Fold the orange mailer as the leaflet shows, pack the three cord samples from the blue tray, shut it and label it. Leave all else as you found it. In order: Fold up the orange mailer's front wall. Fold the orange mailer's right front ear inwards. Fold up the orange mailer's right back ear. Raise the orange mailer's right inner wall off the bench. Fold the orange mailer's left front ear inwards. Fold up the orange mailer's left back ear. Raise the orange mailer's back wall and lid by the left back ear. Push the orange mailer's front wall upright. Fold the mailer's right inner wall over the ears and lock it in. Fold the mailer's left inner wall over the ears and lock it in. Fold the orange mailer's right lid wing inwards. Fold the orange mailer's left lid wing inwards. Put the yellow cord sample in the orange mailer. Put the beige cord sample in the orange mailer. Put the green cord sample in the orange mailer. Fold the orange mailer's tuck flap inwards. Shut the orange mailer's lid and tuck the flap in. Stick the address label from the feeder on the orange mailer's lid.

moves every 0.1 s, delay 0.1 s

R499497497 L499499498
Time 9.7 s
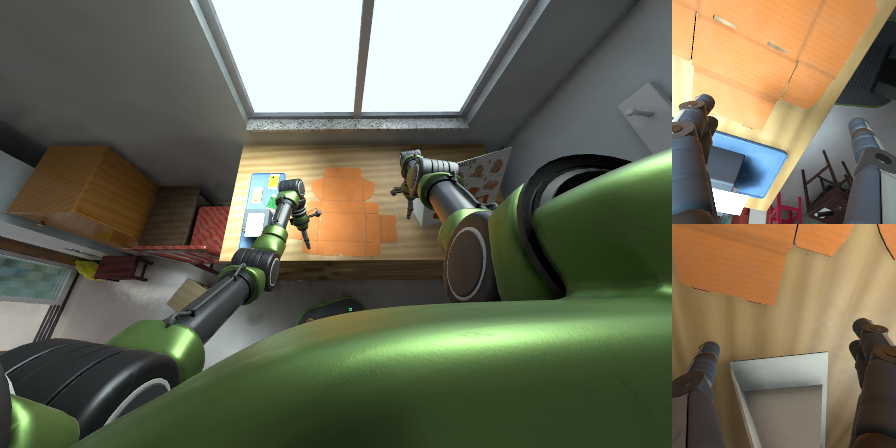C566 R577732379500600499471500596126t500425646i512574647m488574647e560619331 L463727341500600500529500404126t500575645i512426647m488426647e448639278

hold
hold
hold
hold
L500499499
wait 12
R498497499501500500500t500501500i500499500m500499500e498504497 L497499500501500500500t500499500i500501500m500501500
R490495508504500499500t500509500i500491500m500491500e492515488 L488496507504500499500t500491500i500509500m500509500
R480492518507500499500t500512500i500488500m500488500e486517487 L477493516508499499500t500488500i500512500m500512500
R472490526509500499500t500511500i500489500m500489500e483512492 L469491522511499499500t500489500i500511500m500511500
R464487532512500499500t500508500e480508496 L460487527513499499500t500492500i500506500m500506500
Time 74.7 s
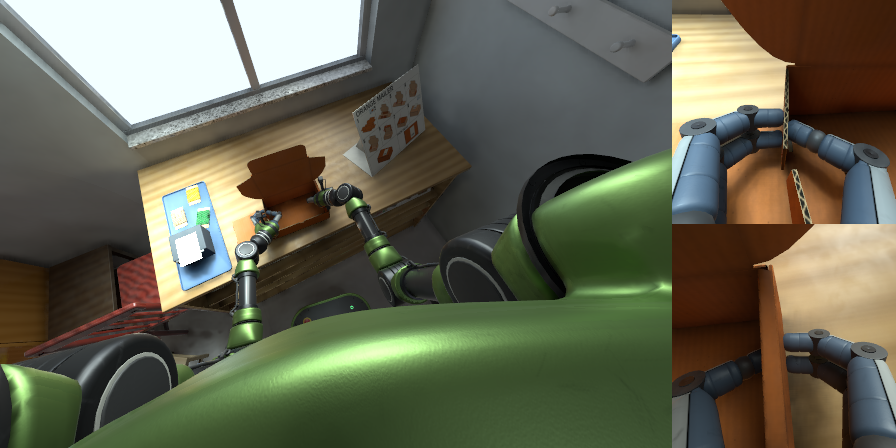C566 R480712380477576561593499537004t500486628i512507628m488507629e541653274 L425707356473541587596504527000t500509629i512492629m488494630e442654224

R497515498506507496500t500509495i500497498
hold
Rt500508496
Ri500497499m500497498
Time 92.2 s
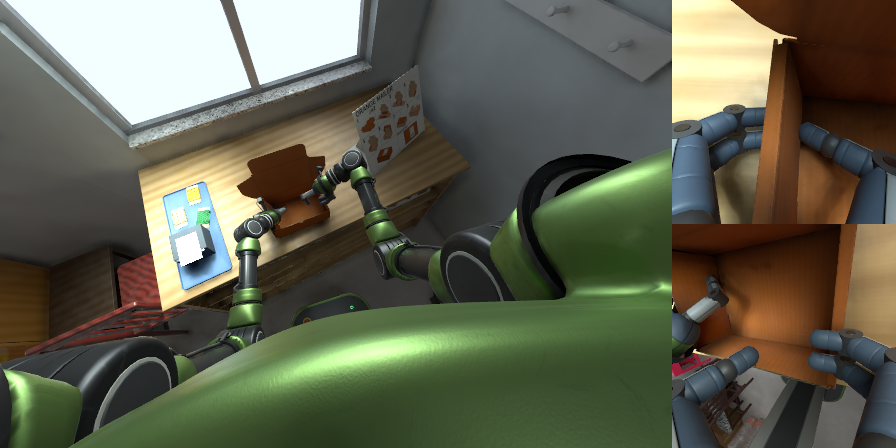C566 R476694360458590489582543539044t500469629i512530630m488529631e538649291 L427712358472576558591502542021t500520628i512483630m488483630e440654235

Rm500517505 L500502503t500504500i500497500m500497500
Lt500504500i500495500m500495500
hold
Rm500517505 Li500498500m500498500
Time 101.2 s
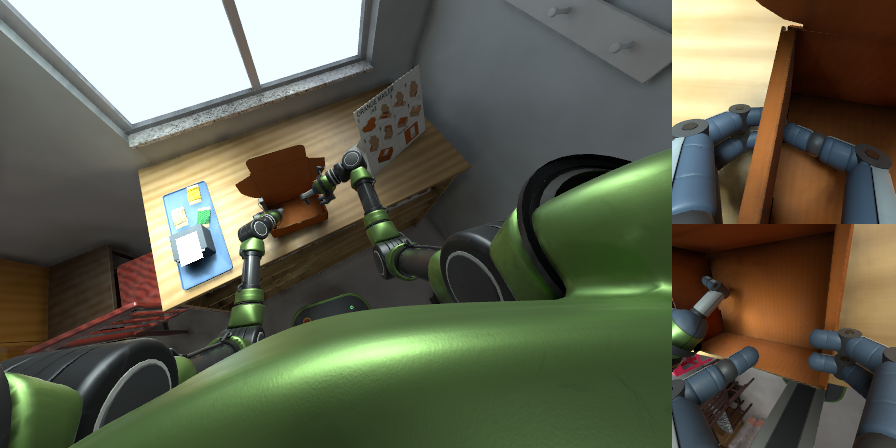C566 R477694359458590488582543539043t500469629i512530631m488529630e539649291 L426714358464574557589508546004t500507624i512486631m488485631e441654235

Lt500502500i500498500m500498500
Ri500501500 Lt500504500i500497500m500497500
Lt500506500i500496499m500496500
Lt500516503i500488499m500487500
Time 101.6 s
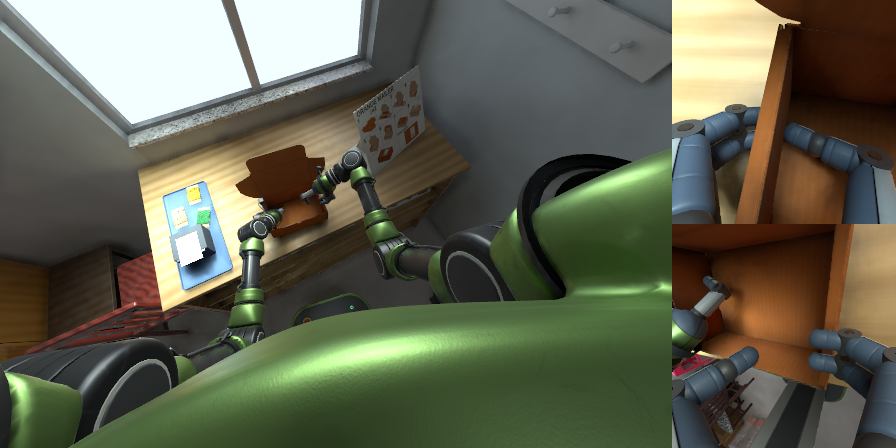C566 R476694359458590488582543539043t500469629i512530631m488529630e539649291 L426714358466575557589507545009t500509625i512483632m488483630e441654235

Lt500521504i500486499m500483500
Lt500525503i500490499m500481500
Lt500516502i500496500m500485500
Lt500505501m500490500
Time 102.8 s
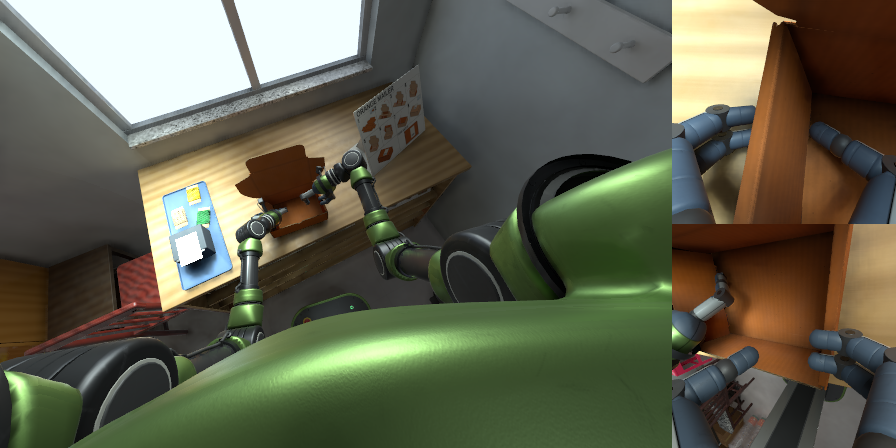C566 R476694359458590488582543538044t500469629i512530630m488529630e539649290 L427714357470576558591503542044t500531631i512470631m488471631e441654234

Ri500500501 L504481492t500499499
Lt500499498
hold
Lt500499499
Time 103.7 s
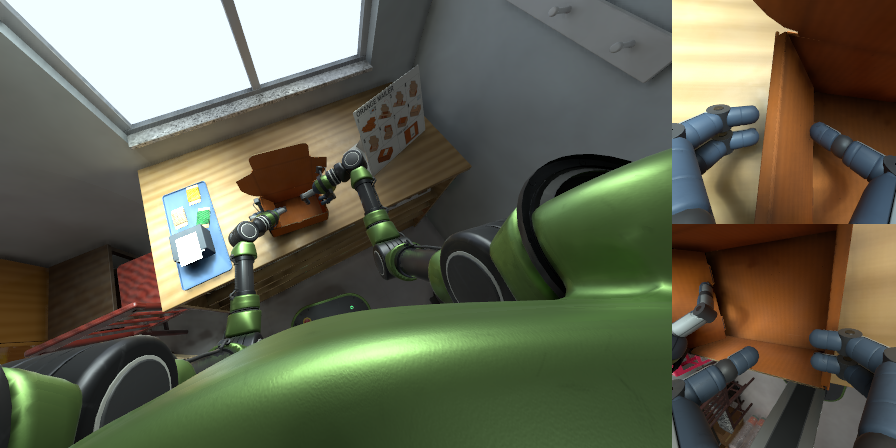C566 R476694359458590488582543538045t500469629i512530631m488531630e539649290 L428707355478574563593497537041t500532629i512474631m488474631e441654230

Rm500523506 L496504505t500496499i500498499m500498499
Rm500522506 L497504505t500492497i500498498m500498498
L497503504500500500500t500491496i500499498m500499498
R500512499m500521506 L498504504t500492496i500502498m500502498
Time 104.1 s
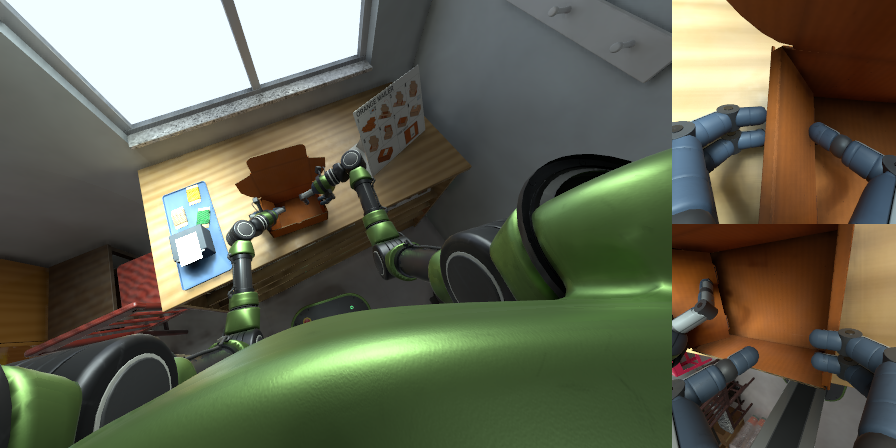C566 R476694359458590488582543538045t500469629i512530631m488532630e538649290 L427708357480574564594497534034t500528628i512477630m488477629e441654233

L498505503t500493498i500503499m500503499
Rm500520507 L498505503t500494498i500503499m500503499
Rm500520507 L498506503499499501500t500496499
Rm500519507 L498509502t500493498i500506499m500506499
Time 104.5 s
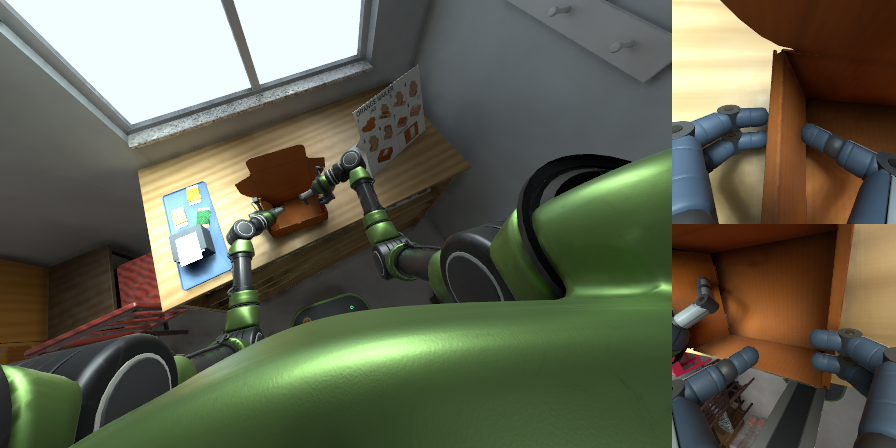C566 R476694359459590488582543538045t500469629i512530631m488531630e538649290 L426709358479574564594497534025t500521626i512480628m488480628e440654234

L499512502i500506499
L499515501t500494499i500506499m500506499
Rm500519507 L500519500t500495500i500506500m500505500
L500520500t500496500m500505500
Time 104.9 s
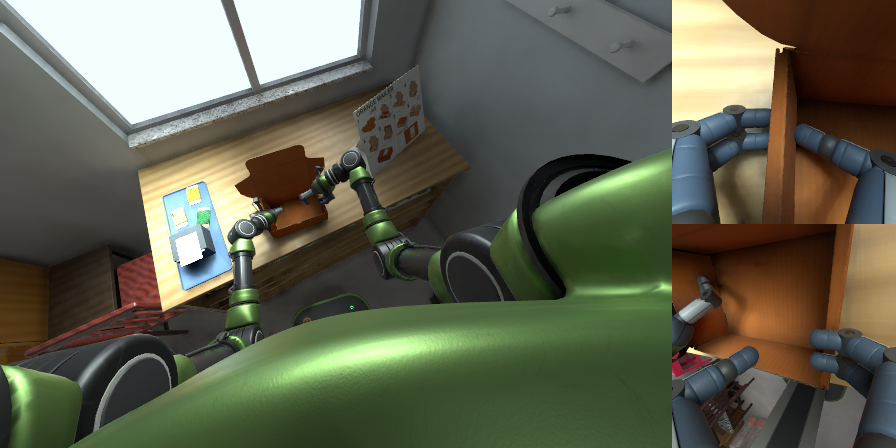C566 R475694359458590488582543538044t500469629i512530631m488531631e538649291 L425711358478575563593498535015t500515624i512483628m488483627e440654235

Lt500496500i500506499m500506499
L500518501t500497500i500507499m500507499
Lt500498500i500506499m500506499
Rm500518506 Lt500499501i500505500m500505500
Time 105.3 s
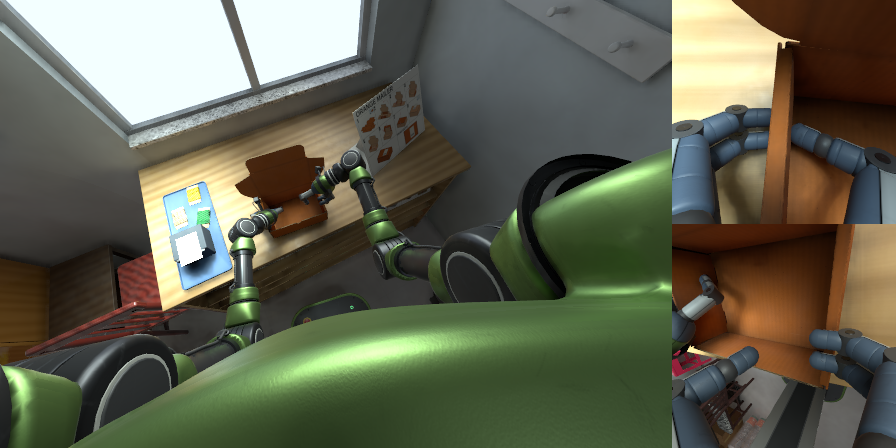C566 R475694360458590489582543539044t500469629i512530631m488530631e537649291 L425712359477576560593499537011t500513625i512485629m488484628e439654237

Lt500501502i500503500m500503500
L500516500t500500501i500504499m500504499
L500513500504502501500t500494497i500508497m500508497
L500509501t500490494i500511495m500510495
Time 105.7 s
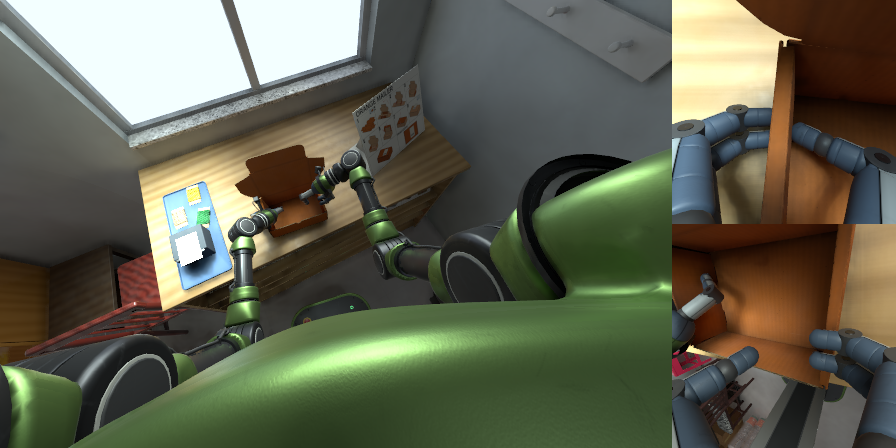C566 R475694360458590489582543539044t500469629i512530631m488530631e538649291 L425712359477577560593499537012t500514626i512485629m488485629e439654237

L500506501m500510495
L499504500505503499500t500489494i500512495m500512495
L499503500506505498500
L499501500506506496500
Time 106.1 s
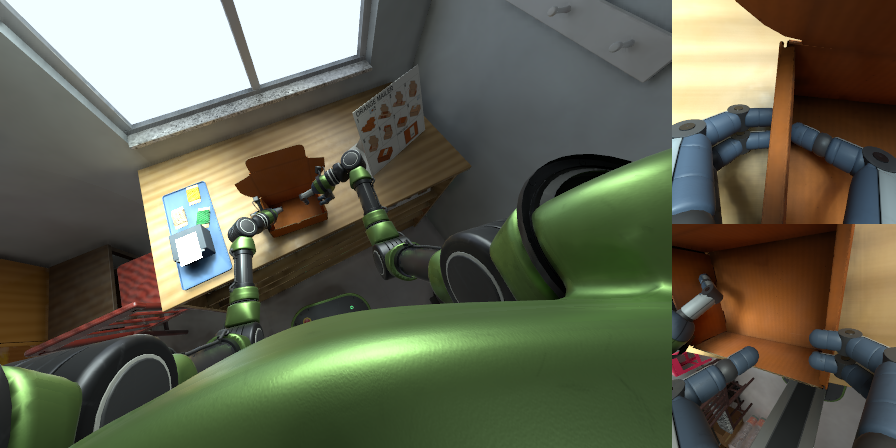C566 R475694359458590488582543538044t500469629i512530631m488530631e538649291 L425712358477577560593499537010t500512626i512486629m488486629e440654236

Rm500519505 L499501500506507495500
L499501500506507496500t500490494i500513494m500513494
L500501501504503499500t500491495i500512494
L501502501502499503500
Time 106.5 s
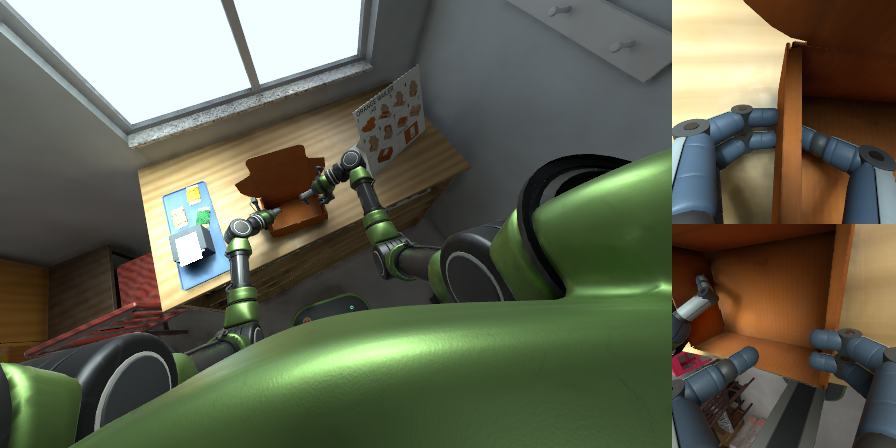C566 R476694359459590488582543538044t500469629i512530631m488530631e538649290 L425712358484576564595494531005t500510626i512488629m488488629e440654236

L501503501500495506500t500490494
L501503501500494507500
L501505501500494507500
L501507501500494506500
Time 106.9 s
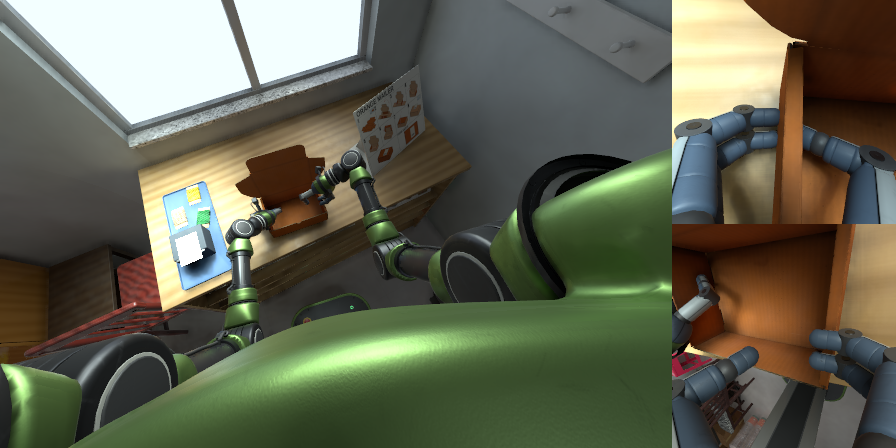C566 R476694359459590488582543538044t500469629i512530631m488530631e538649290 L425712358479575562594498535004t500511626i512490630m488490629e440654235

L501509501500494506500
L501511501500495506500
L501511501500495506500
Rm500518505
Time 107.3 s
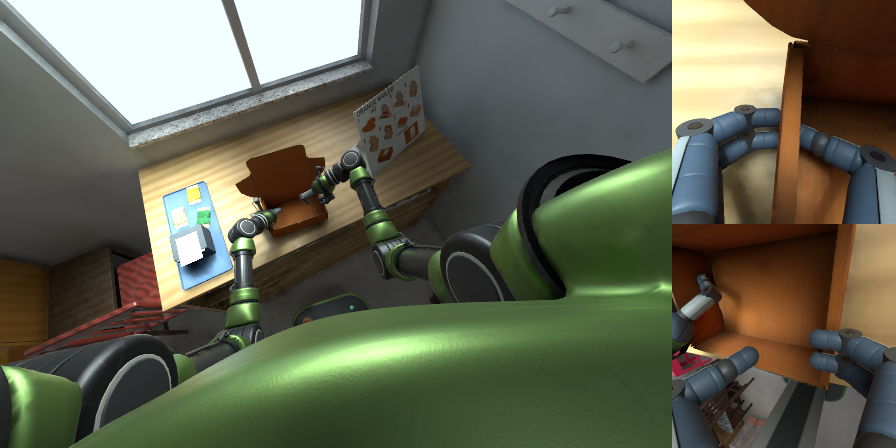C566 R476694359458590488582543538044t500469629i512530631m488530631e538649291 L425712358475576560593502537004t500511626i512490629m488490629e440654236

hold
hold
Rm500517506
L501512502t500491495i500508496m500508496
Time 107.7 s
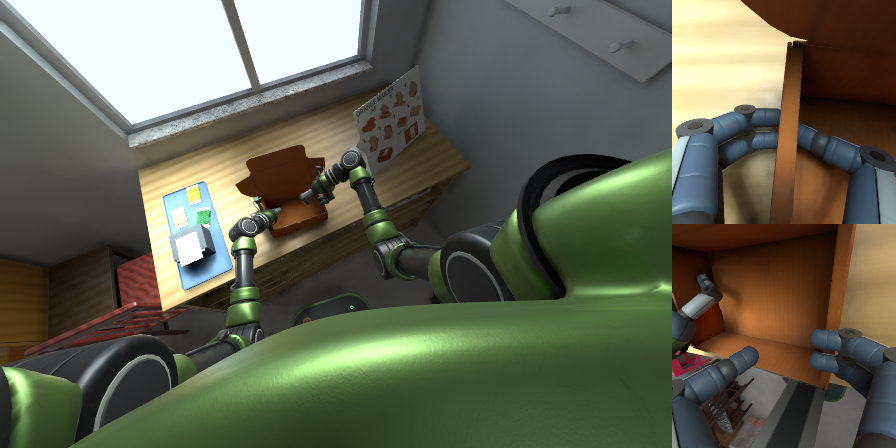C566 R476694359458590488582543538044t500469629i512530631m488530631e538649291 L424712358474576559593503538004t500511626i512490629m488490629e440654236

L501514503502496505500t500492496i500507496m500507496
L501516503t500493497i500506497m500506497
L501517503501496506500t500494497
Li500505497m500505497
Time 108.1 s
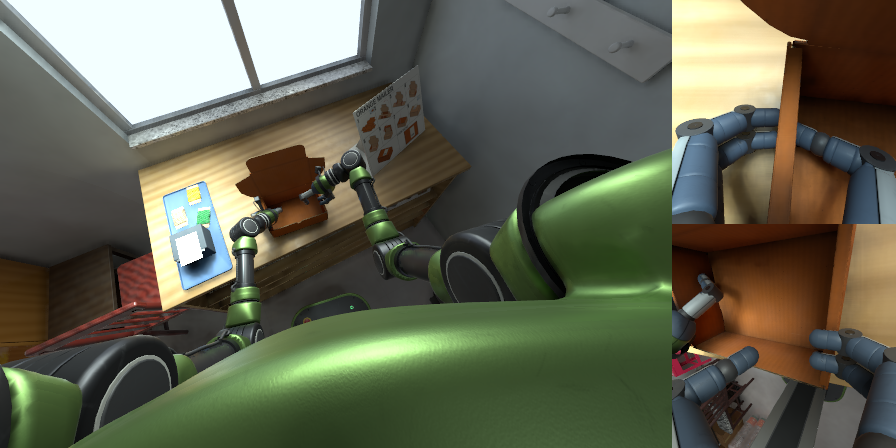C566 R475694360458590489582543539044t500469629i512530631m488530631e538649291 L424712359472576559592504539004t500511626i512490629m488490629e440654237

L500517502t500495498m500505498
hold
L500516502503498503500t500496499
Li500505498
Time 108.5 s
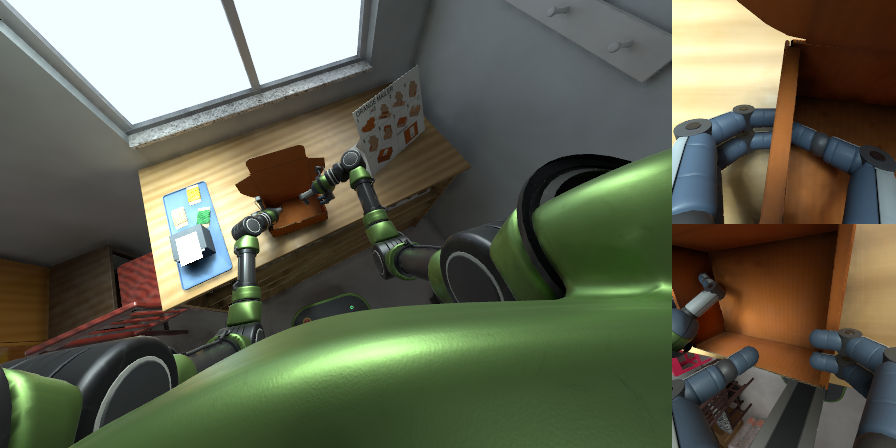C566 R475694360458590489582543539044t500469629i512530631m488530631e538649291 L424713359469576557591507541004t500510625i512489629m488489629e440654237

Rm500517506 Lm500505498
hold
hold
Lt500498499i500503499m500503499
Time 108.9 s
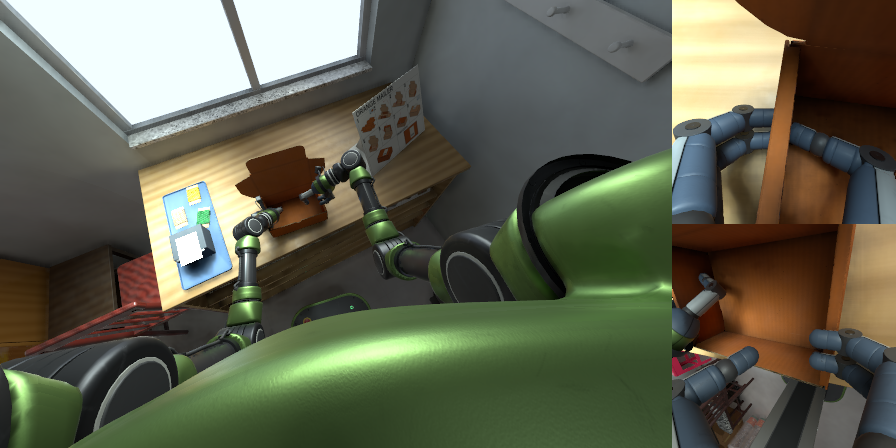C566 R475694360458590489582543539044t500469629i512530631m488530631e538649291 L424713359468576557590507542004t500510625i512489629m488489629e440654237

Lt500501500i500501500m500501500
Rm500517506 Lt500502500i500499500m500499500
Lt500504501i500499500m500499500
Lt500505501i500498500m500498500
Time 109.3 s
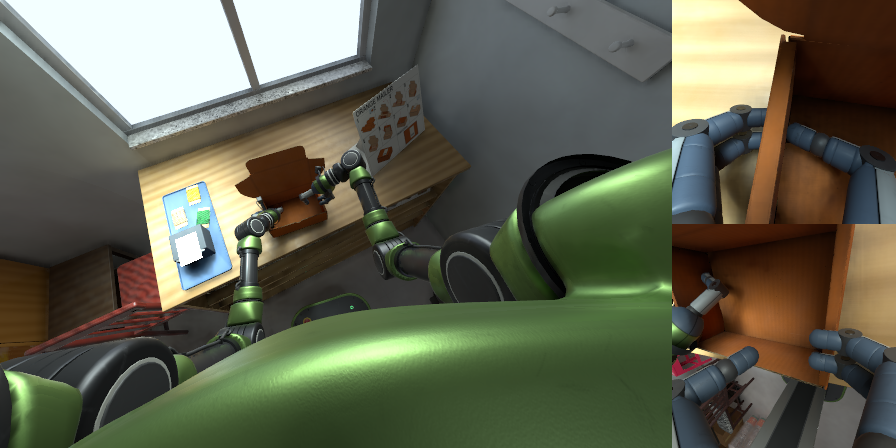C566 R475694359458590488582543539044t500469629i512530631m488529631e538649291 L424714359466575556590509543007t500510625i512487629m488487629e440654237

Lt500509502i500493500m500493500
Lt500516503i500485500m500485500
Lt500515503i500483500m500483500
Li500489501m500489501
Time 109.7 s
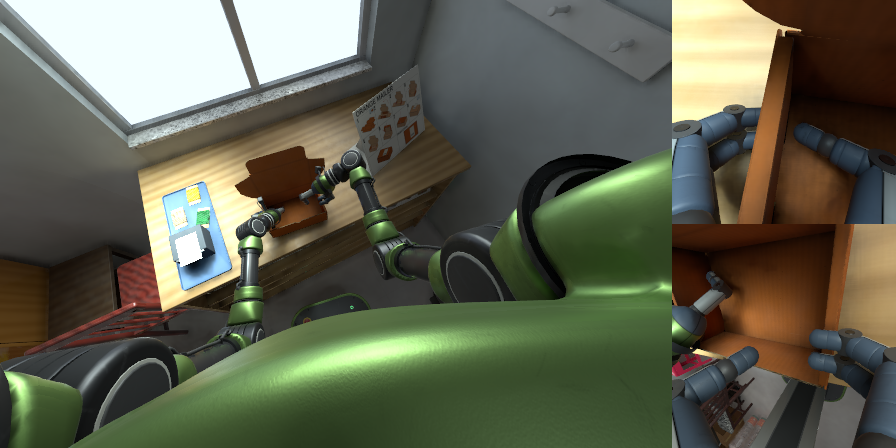C566 R475694359458590488582543538044t500469629i512530631m488529631e538649290 L424714358465575556590509544029t500523628i512477630m488477630e440654236

Lt500506501i500496501m500496501
Rm500519506
Lt500505501
Lt500504502
Lt500504502
Rm500519505 L499504499503504497500t500504502
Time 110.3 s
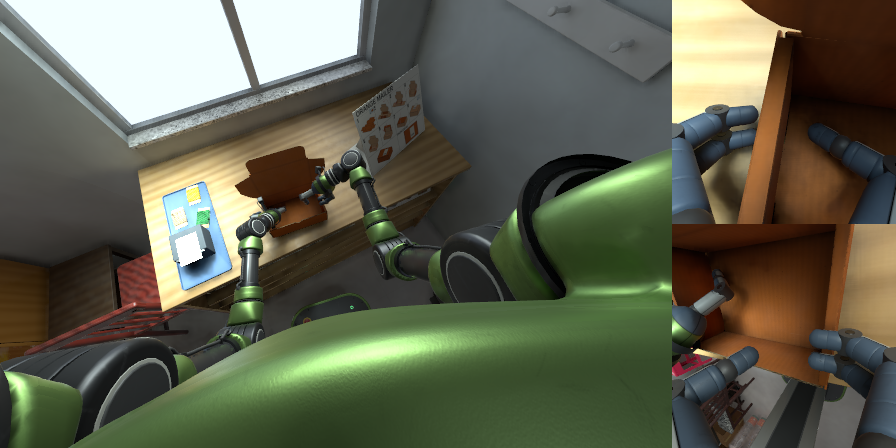C566 R475694359458590488582543538044t500469629i512530631m488529631e538649290 L424714359465575556589509544043t500530628i512470631m488470631e440654236

L499496499504508494500
Rm500520505 L500487496505510491500t500504502
L501478492506511491500
Ri500501500 L501477490505509492500t500499500
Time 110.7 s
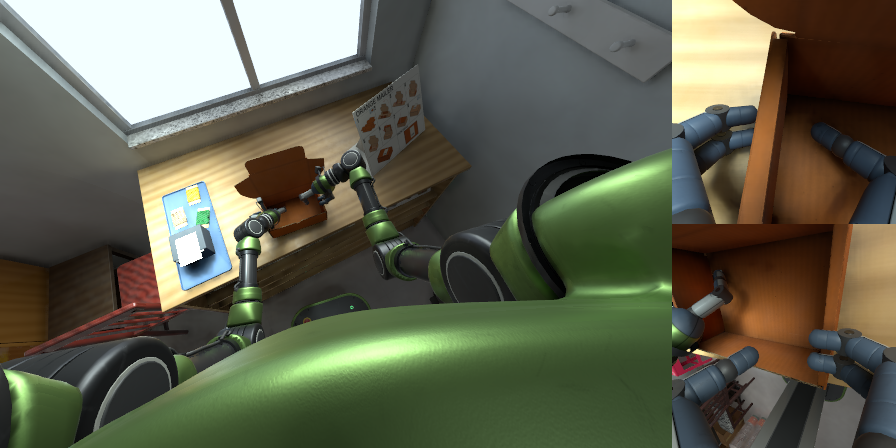C566 R475694359458590488582543538043t500469629i512529631m488528630e538649290 L425713358470575559591505540046t500533630i512470631m488470631e440654235

Rm500521506 L502485493t500497499
Rm500521506
hold
hold
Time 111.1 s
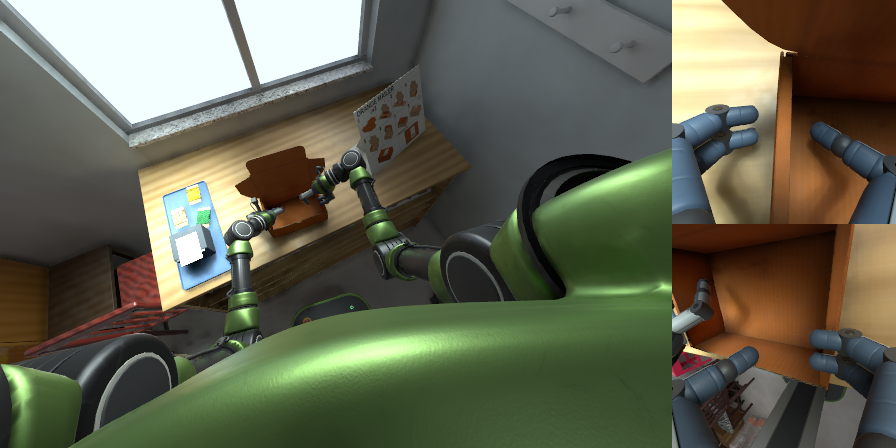C566 R476694359458590488582543538044t500469629i512530631m488530630e539649290 L426707356480574564594497533045t500532630i512470631m488470631e441654232

Rm500520507
R500509498 L501497499499500499500
R498495496501502499500 L504483492493502494500
R498480495504503495500m500521507 L508467483485503489500
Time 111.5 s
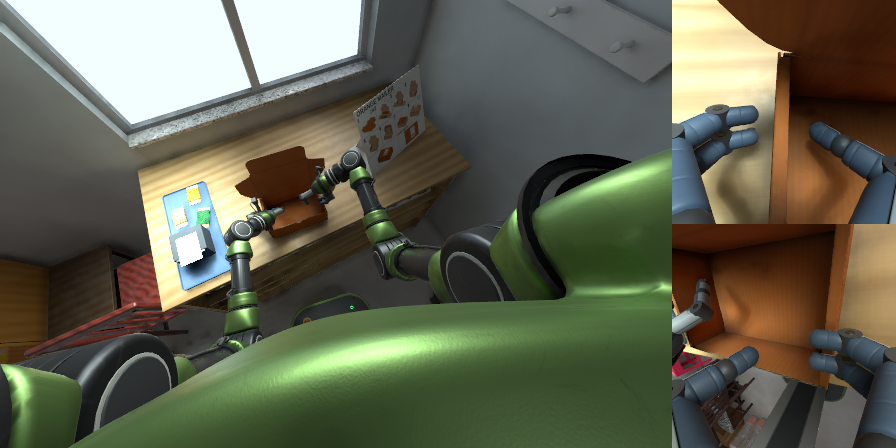C566 R476694359458590488582543538044t500469629i512530631m488530630e538649290 L426707356480574564594497533044t500531630i512470631m488470631e441654232

R504478501515505494500m500518505 L518457477476504482500
R513481510528506496500m500506500 L528457475468504478500
R520487517537507498500m500488496 L535471480463503476500
R522491521540506499500m500483495 L535487486462503477500
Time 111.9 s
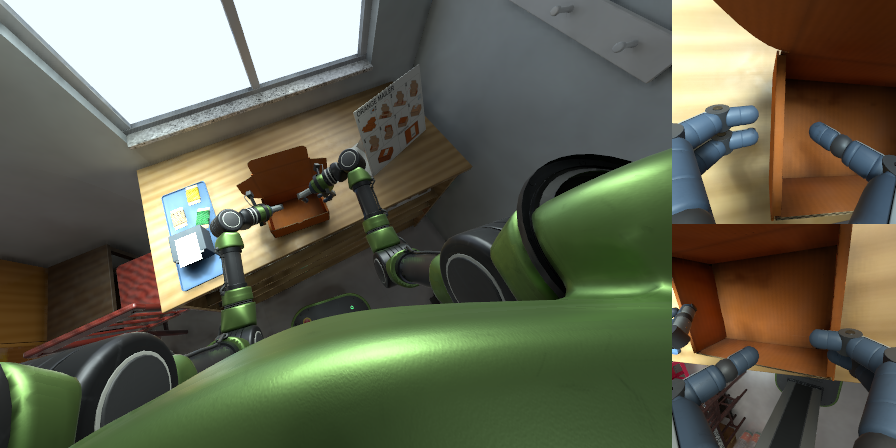C566 R477688359464593508587530540053t500469629i512530631m488548637e541652278 L433694347500591542594486531044t500531630i512470631m488470631e439654237

R521493524539502501500m500485495 L526503493471502484500
R519493527536496504500 L515511498
R516491529531486509500m500496498 L507514499
R513489531527478512500 L503513499
